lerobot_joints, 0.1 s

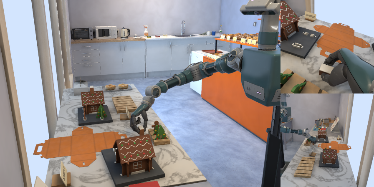R joints 26 69 -42 95 85 -37 16, 533 -289 40, -3 43 -90, 100 6 -1, 18, tips 15 29 124, 24 61 125, 7 63 125, -10 40 61, -21 40 55. Torso joints 749. Base. Camera 817 967 630, -21 -93 -29, -97 23 -2
{"j1.pos": 26.1, "j2.pos": 68.5, "j3.pos": -42.0, "j4.pos": 95.2, "j5.pos": 85.3, "j6.pos": -36.7, "j7.pos": 15.5, "grip.pos": 18, "thumb_x.pos": 15.0, "thumb_y.pos": 29.3, "thumb_z.pos": 124.2, "index_x.pos": 23.9, "index_y.pos": 61.5, "index_z.pos": 125.4, "middle_x.pos": 6.5, "middle_y.pos": 62.5, "middle_z.pos": 125.0, "ring_x.pos": -9.7, "ring_y.pos": 40.1, "ring_z.pos": 61.3, "little_x.pos": -20.8, "little_y.pos": 39.8, "little_z.pos": 55.3, "t1.pos": 748.8, "forward.pos": 0.0, "left.pos": 0.0, "turn_left.pos": 0.0}

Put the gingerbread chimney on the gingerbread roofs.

{"j1.pos": 27.1, "j2.pos": 69.6, "j3.pos": -41.3, "j4.pos": 96.5, "j5.pos": 85.5, "j6.pos": -38.2, "j7.pos": 16.8, "grip.pos": 3, "thumb_x.pos": 16.1, "thumb_y.pos": 40.7, "thumb_z.pos": 121.3, "index_x.pos": 22.8, "index_y.pos": 54.6, "index_z.pos": 123.4, "middle_x.pos": 6.2, "middle_y.pos": 58.4, "middle_z.pos": 123.3, "ring_x.pos": -9.7, "ring_y.pos": 40.1, "ring_z.pos": 58.3, "little_x.pos": -20.9, "little_y.pos": 39.5, "little_z.pos": 54.1, "t1.pos": 748.9, "forward.pos": 0.0, "left.pos": 0.0, "turn_left.pos": 0.0}
